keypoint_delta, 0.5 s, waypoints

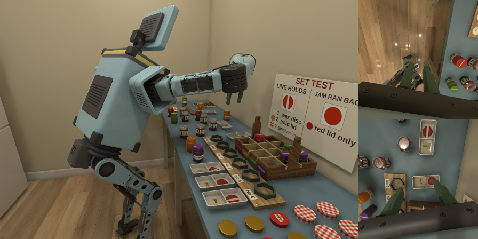R 304 246 1033, -7 99 14, 90 0 44, 68. L -272 235 1446, -1 100 0, 100 1 -1, 22. Base. Camera 460, 0 32 95, 100 1 0

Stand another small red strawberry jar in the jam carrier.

R408499686519503457491503499 L500501500 B500500500
